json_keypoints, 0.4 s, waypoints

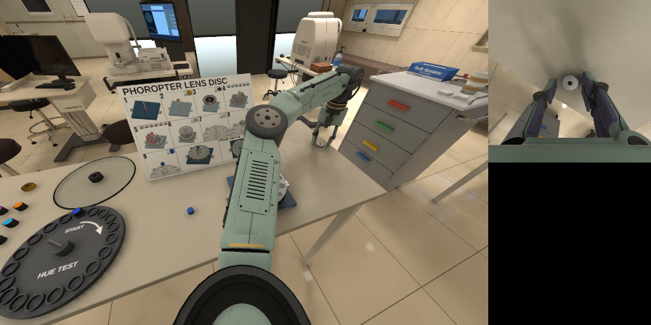R 786 -343 28, 0 0 -100, 56 83 0, 44. Base. Camera 239 -2 433, 72 -2 -69, -3 -100 0
{"arm": {"points": [786.1, -342.7, 148.3, 767.8, -369.7, 28.4, 804.0, -316.3, 28.2]}, "base": [0.0, 0.0, 0.000]}

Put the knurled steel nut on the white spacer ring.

{"arm": {"points": [786.0, -342.2, 140.1, 767.9, -369.2, 20.2, 804.1, -315.8, 20.1]}, "base": [0.0, 0.3, 0.000]}
